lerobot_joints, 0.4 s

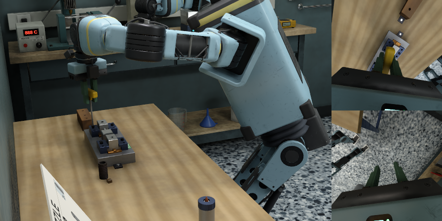R joints 136 55 -102 117 -77 90 -5, 442 -257 166, 0 -1 -100, 91 -42 0, 39. L joints 140 60 -111 107 -78 87 3, 481 330 152, 1 -1 -100, -66 -75 0, 18. Torso joints 418. Base. Camera -73 1671 587, 21 -92 -32, -98 -21 -4
{"right_j1.pos": 136.0, "right_j2.pos": 55.1, "right_j3.pos": -101.6, "right_j4.pos": 116.7, "right_j5.pos": -77.5, "right_j6.pos": 89.8, "right_j7.pos": -4.7, "right_grip.pos": 35, "left_j1.pos": 139.8, "left_j2.pos": 59.8, "left_j3.pos": -110.8, "left_j4.pos": 106.7, "left_j5.pos": -78.3, "left_j6.pos": 86.6, "left_j7.pos": 2.8, "left_grip.pos": 16, "t1.pos": 417.5, "forward.pos": 0.0, "left.pos": 0.0, "turn_left.pos": 0.0}

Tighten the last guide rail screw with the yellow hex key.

{"right_j1.pos": 136.3, "right_j2.pos": 55.1, "right_j3.pos": -101.4, "right_j4.pos": 116.7, "right_j5.pos": -77.3, "right_j6.pos": 90.1, "right_j7.pos": -4.6, "right_grip.pos": 35, "left_j1.pos": 138.7, "left_j2.pos": 60.1, "left_j3.pos": -108.5, "left_j4.pos": 106.7, "left_j5.pos": -78.9, "left_j6.pos": 88.0, "left_j7.pos": -47.9, "left_grip.pos": 12, "t1.pos": 415.1, "forward.pos": 0.0, "left.pos": 0.1, "turn_left.pos": 0.0}
